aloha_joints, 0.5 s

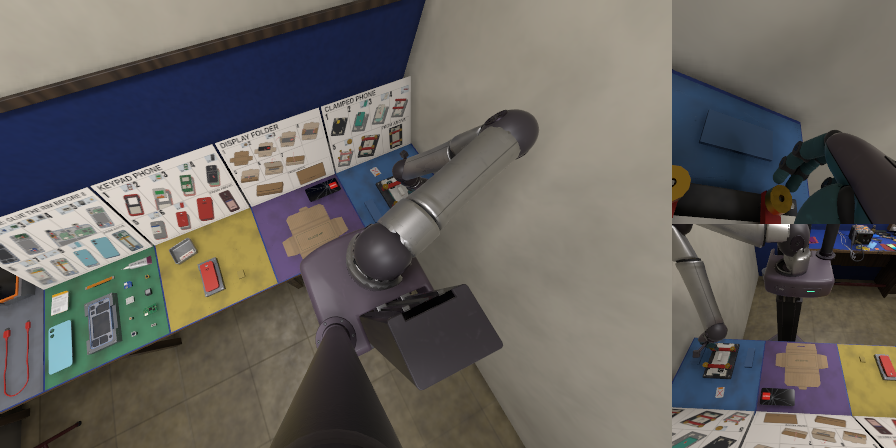R joints 72 77 30 102 62 -61 -26, 299 -386 57, -2 -3 -100, -35 -94 3, 39, tips 15 20 125, 24 74 125, 6 74 125, -10 41 64, -21 40 58. Torso joints 875. Base. Camera -7 130 932, 33 -14 -93, -39 -92 0
[1.255, 1.345, 0.522, 1.778, 1.086, -1.070, -0.454, 0.41, 0.015, 0.020, 0.125, 0.024, 0.074, 0.125, 0.006, 0.074, 0.125, -0.010, 0.041, 0.064, -0.021, 0.040, 0.058, 0.875, 0.000, 0.000, 0.000]

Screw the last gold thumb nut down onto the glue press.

[1.550, 1.291, 0.402, 1.882, -0.145, -0.531, -0.642, 0.41, 0.015, 0.019, 0.125, 0.024, 0.074, 0.125, 0.006, 0.074, 0.125, -0.010, 0.040, 0.066, -0.021, 0.039, 0.059, 0.875, 0.000, 0.000, 0.000]
